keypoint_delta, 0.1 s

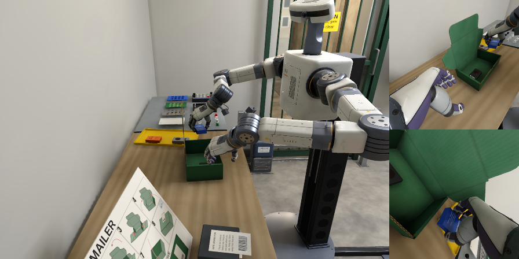R 8 558 1228, -8 94 33, -97 0 -23, 44, tips 16 15 125, 21 74 125, 4 75 126, -12 72 122, -27 71 109. L 90 496 835, 16 91 38, 92 0 -40, 54, tips 15 -12 124, 21 -82 126, 4 -82 126, -13 -82 121, -28 -84 109. Base. Camera 1528, -1 42 91, 100 3 0

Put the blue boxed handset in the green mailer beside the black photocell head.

R502504433493500494520500510t501516497i500490498m500494499r500499500l500500500 L500500500504500498496500502t500500500i500500500m500500500r500500500l500501500 B500500500
